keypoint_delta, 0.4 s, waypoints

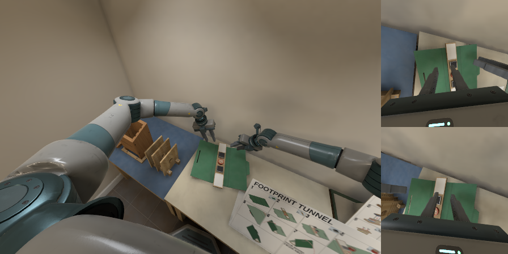R 295 694 490, -27 87 42, 90 38 -21, 39. L 134 674 535, 38 92 -4, 90 -38 -21, 40. Base. Camera 812, 0 72 70, 100 0 0

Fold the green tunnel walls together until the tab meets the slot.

R588553479459459509445485513 L399564524543457490557483487 B500500500
